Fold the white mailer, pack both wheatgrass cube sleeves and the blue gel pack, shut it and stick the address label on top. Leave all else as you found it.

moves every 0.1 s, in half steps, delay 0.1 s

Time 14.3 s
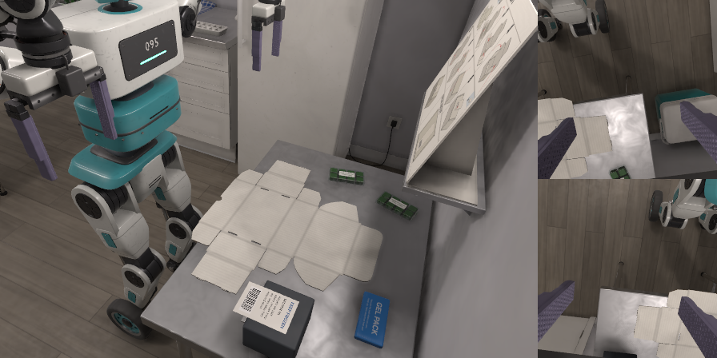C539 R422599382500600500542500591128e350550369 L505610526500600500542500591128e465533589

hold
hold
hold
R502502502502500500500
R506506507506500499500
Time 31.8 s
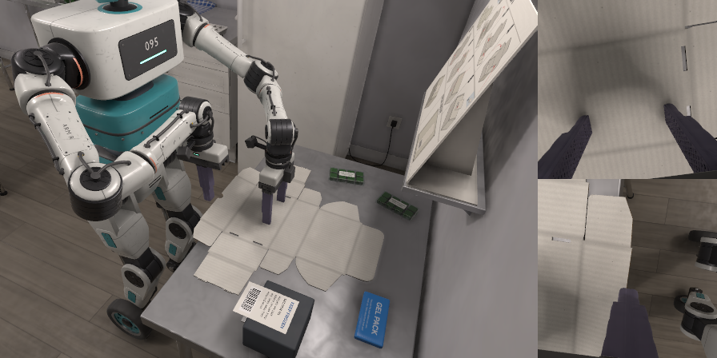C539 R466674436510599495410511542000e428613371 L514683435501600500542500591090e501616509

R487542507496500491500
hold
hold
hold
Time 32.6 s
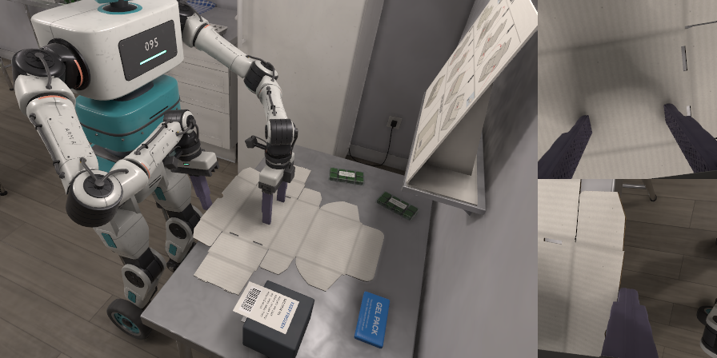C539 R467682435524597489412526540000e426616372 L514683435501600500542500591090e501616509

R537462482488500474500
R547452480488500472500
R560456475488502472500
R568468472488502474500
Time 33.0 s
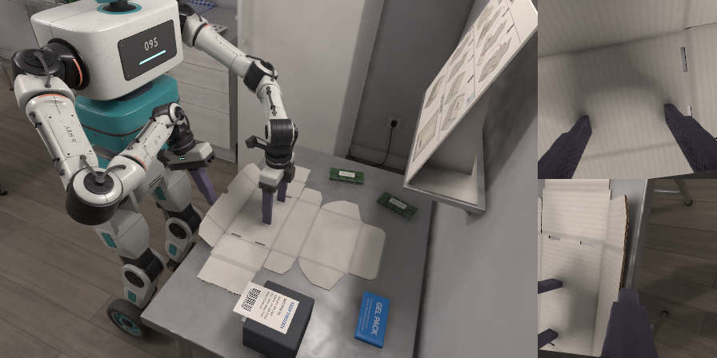C539 R474673432544588481420548536000e428613371 L514683435501600500542500591090e501616509

R569486469489500478500
R567500470492500481500
R561514471492502481500e500498500
R550524475492502483500
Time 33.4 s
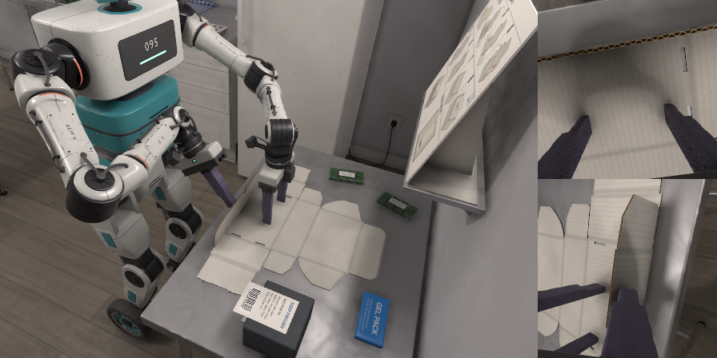C539 R488671426557578475428562532000e428612371 L514683435501600500542500591090e501616509

R537528482494500489500
R520524490498500498500
R477496507508502519500
R432468525520504537500
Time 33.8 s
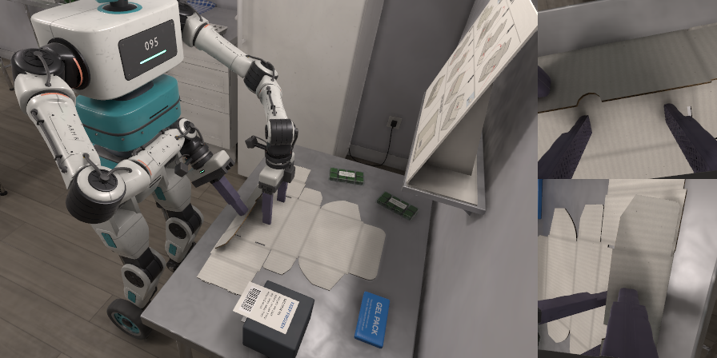C539 R490674425557579475428562532000e428612371 L514683435501600500542500591090e501616509

R414468520534520536500
R415488506545542527500
R424506487551560520500e424508459
R437514472554572513500e395504448
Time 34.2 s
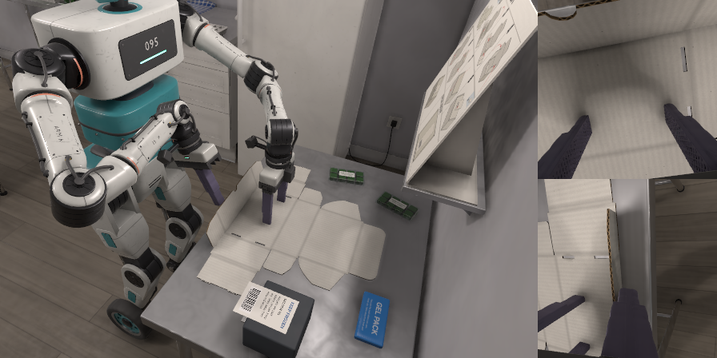C539 R472670426534594491433531567000e418612364 L514683435501600500542500591090e501616509

R449520460555578509500
R459524451553578507500
R470526447549578508500
R481524449547578509500
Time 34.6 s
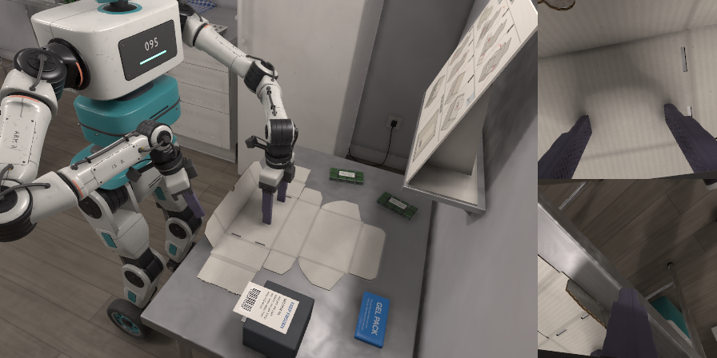C539 R462675416529595511484494599000e390610356 L514683435501600500542500591090e501616509

R495520458544570503500
R509516465538560498500
R532516467531544491500
R554514466522528487500
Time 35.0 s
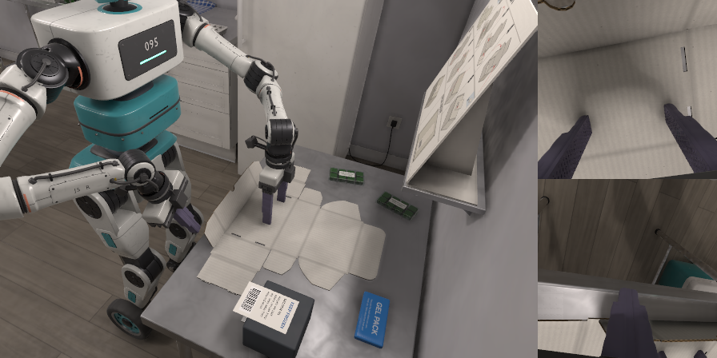C539 R463678409536590523526467591000e376606355 L514683435501600500542500591090e501616509

R564504472514512499500
R564492484512498516500e569518500
R564484505511492524500
R562484524511494524500
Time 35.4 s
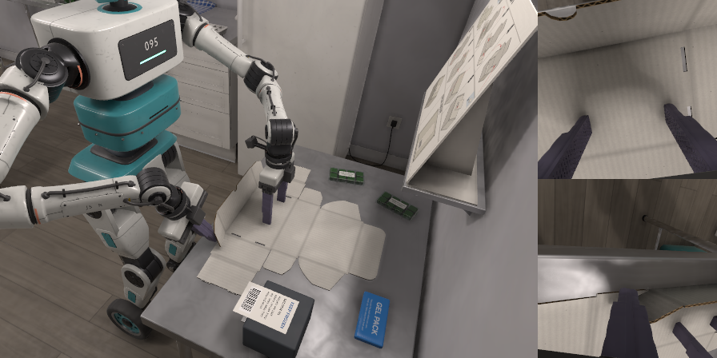C539 R478677405532589532534458584000e387609356 L514683435501600500542500591090e501616509

R561490536507496515500
R555496539
R524506548
R497514556
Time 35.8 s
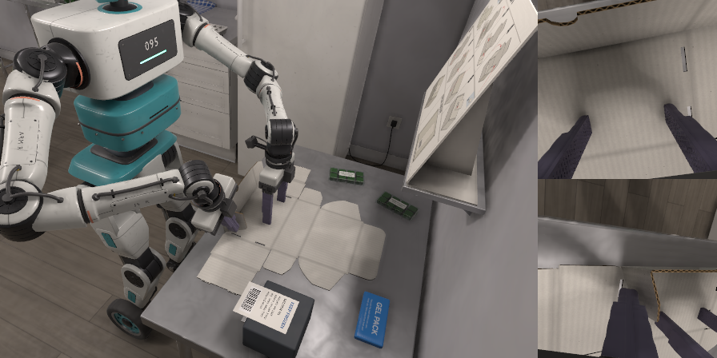C539 R488676414525590535535458583000e402613359 L514683435501600500542500591090e501616509

R490514539500500500500
R504506509
R541498481499500504500
R575494458498498509500
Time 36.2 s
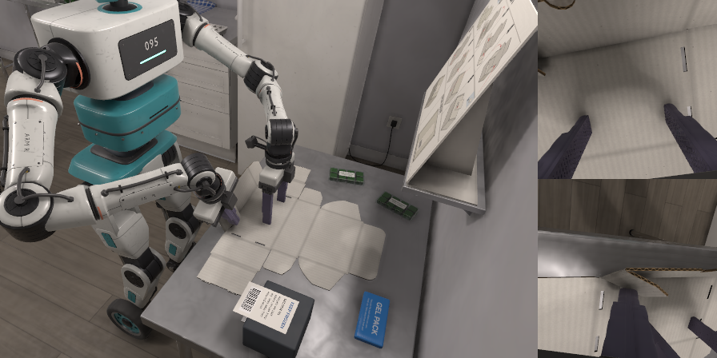C539 R490677417524591535536459584000e406615361 L514683435501600500542500591090e501616509

R580494434492498512500
R566496415485500515500
R544500397475500519500e565464519
R527504386465500520500
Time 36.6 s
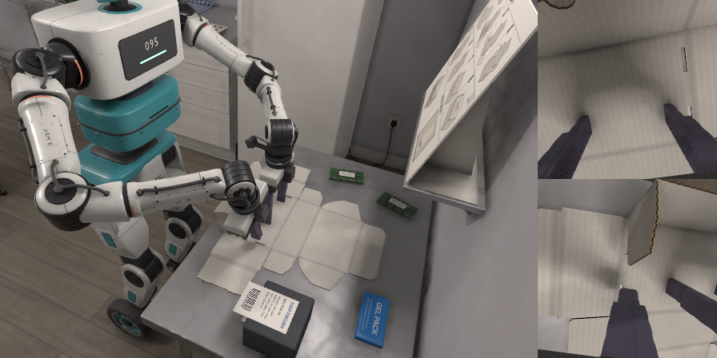C539 R504676399512596525539472588000e422610366 L514683435501600500542500591090e501616509

R524510381461500518500
R524518389461500518500
R517528433474500512500
R508534482
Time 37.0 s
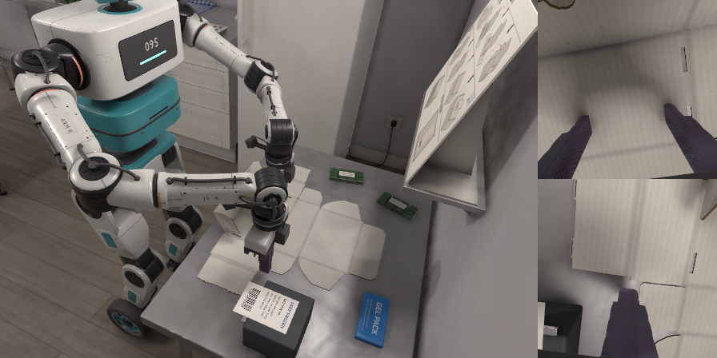C539 R508679378500600501540499591000e434605372 L514683435501600500542500591090e501616509

R502534502
R503526504
R505514505
R506506509
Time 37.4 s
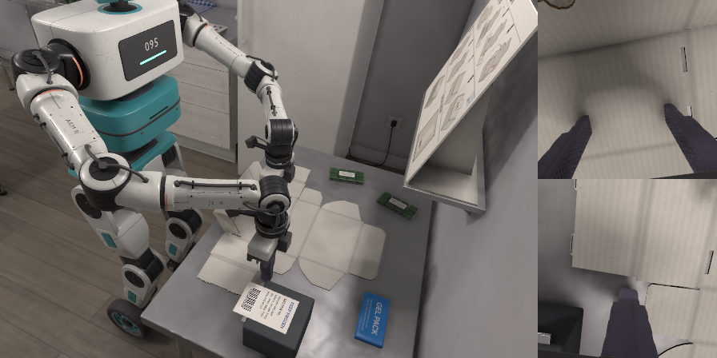C539 R509684379500600500541500591000e434608374 L514683435501600500542500591090e501616509

R507502513
R507502515
R506500511
R505496505
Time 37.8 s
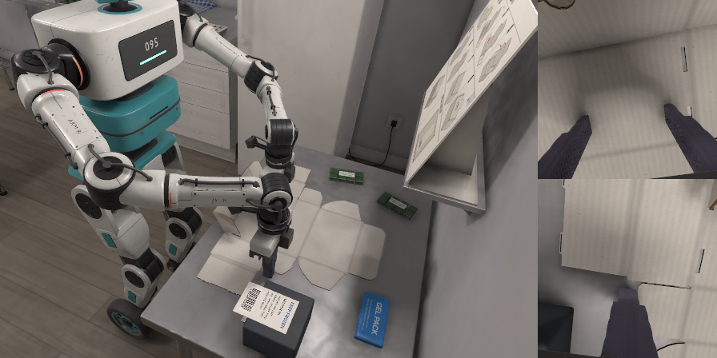C539 R510684382500600500541500591000e435608375 L514683435501600500542500591090e501616509

R505488505
R506480507
R506472511
R509466514
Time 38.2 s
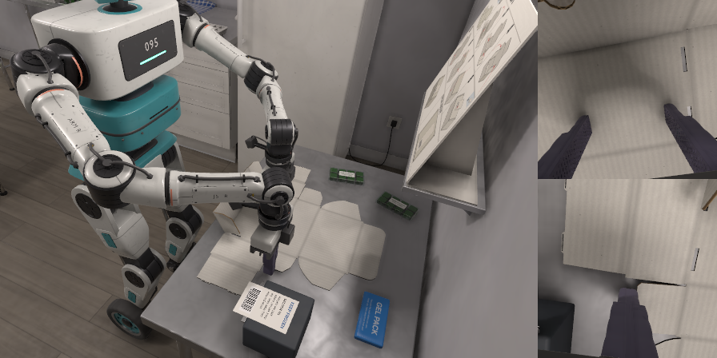C539 R510681382500600499541501591000e436607375 L514683435501600500542500591090e501616509

R513466522507500496500e503482495
R513470522513500495500
R502484498515500493500
R490504470515500493500
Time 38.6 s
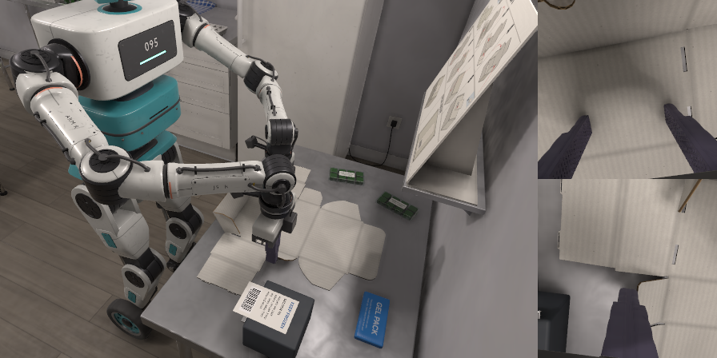C539 R511674385503600506540493591000e434604373 L514683435501600500542500591090e501616509

R486534460515500495500
R490552470515500495500
R495538485509502496500
R499514494
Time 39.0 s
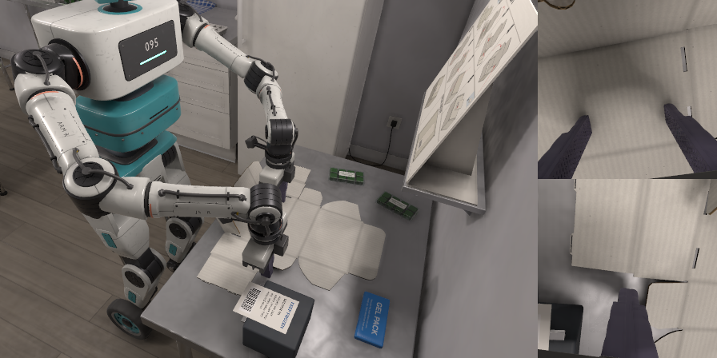C539 R508681378507599516541483590000e429608370 L514683435501600500542500591090e501616509

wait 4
R502502500
hold
R502504500
hold
hold
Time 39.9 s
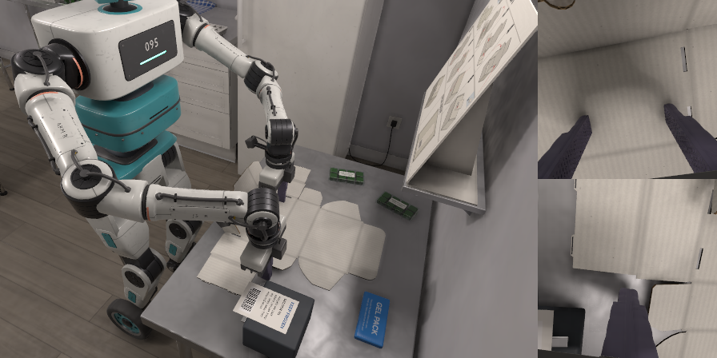C539 R508681378507599515541483590000e429608370 L514683435501600500542500591090e501616509

hold
R515508513509496496500
R528510527519494492500
R525498530523498491500
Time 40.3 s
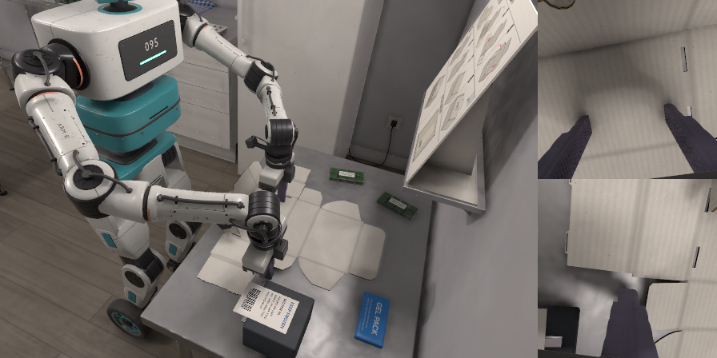C539 R510682380509597520539478590000e429609370 L514683435501600500542500591090e501616509

R518480529525500491500
R520470539520500490500
R525470552515500493500
R525480562509500496500
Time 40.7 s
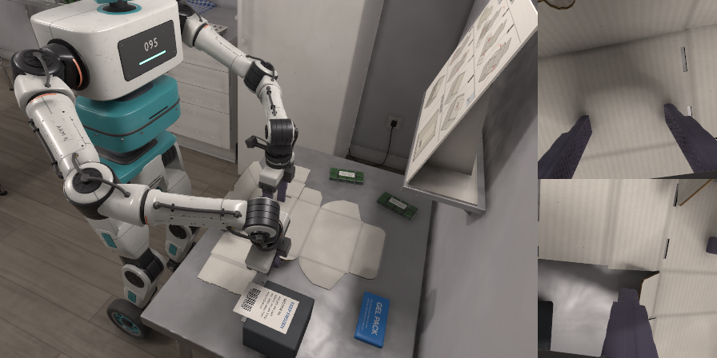C539 R515677389516592536536461585000e430611371 L514683435501600500542500591090e501616509

R527488562506500499500e515498515
R524506554504500499500e520500516
R522518545
R519522541
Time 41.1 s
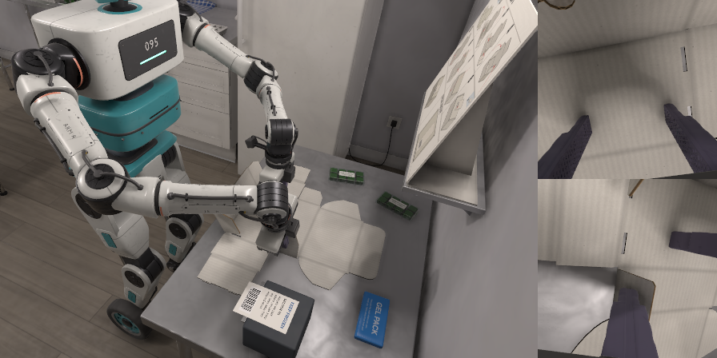C539 R520677401517591539535458584000e434611375 L514683435501600500542500591090e501616509

R519518541
R515514534
R510506518
R499482486500500502500
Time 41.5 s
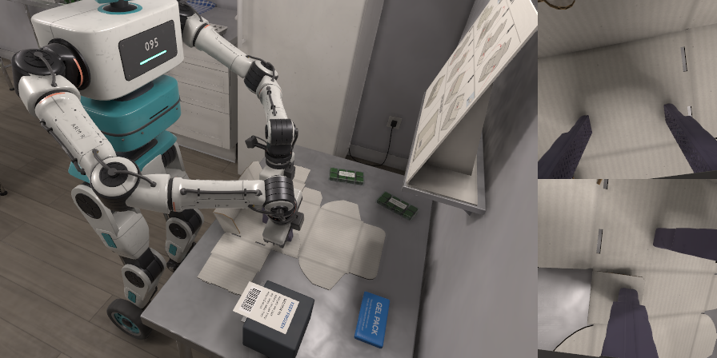C539 R522679408516591539536458583000e437613378 L514683435501600500542500591090e501616509

R489458455497498507540
R484444434490498512540
R489442429485498515540
R499454447479496519540
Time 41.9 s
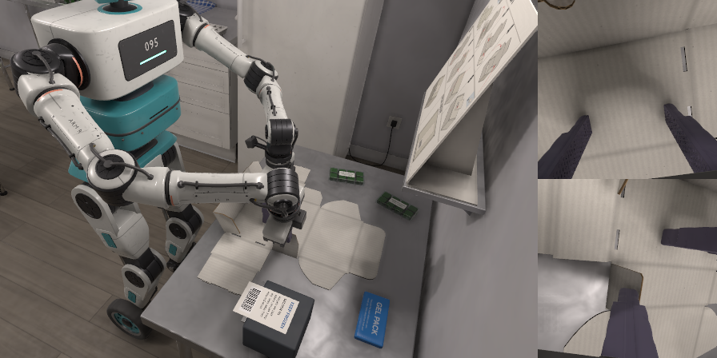C539 R520668395509594533537466586000e439604377 L514683435501600500542500591090e501616509

R508474470478496521540
R508502490487496515527
R503532504
R502556510498500500500
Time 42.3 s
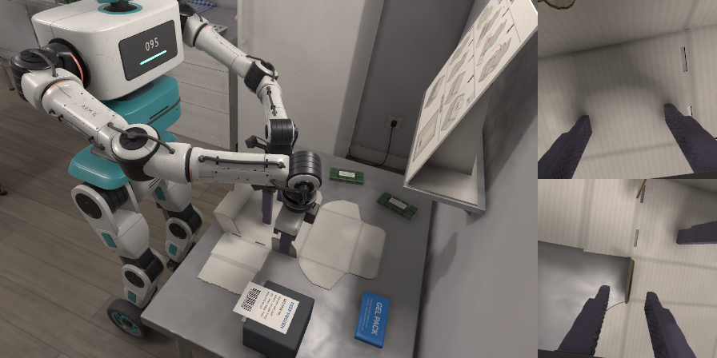C539 R520667392498597524538479590044e447600385 L514683435501600500542500591090e501616509

R501566514
R501560512
R502546508
R503526505
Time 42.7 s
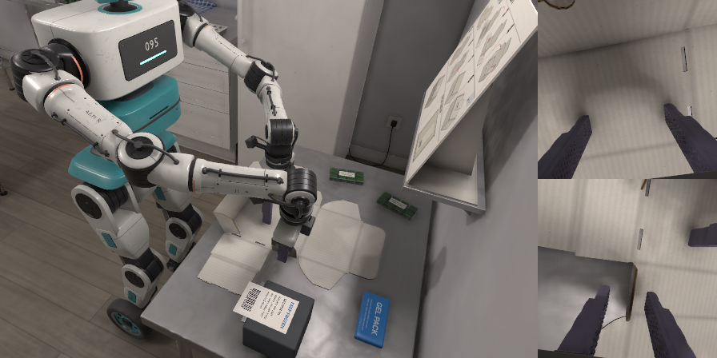C539 R520679395498597523538479590044e447605388 L514683435501600500542500591090e501616509

hold
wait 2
R502502498500500500460
R502502498500500500460
R500502500500500500460
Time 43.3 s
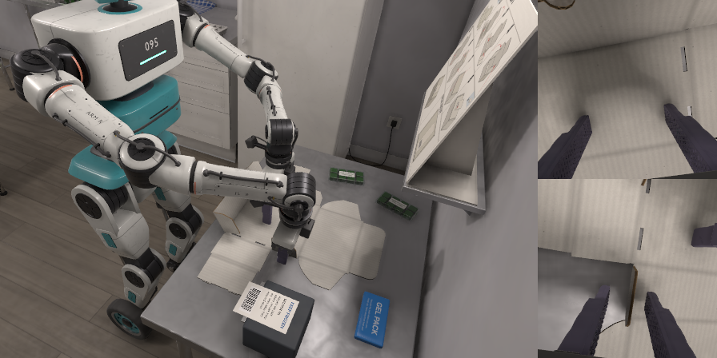C539 R520680395499597523538479590044e447606388 L514683435501600500542500591090e501616509

R500502500500500502464
hold
hold
hold
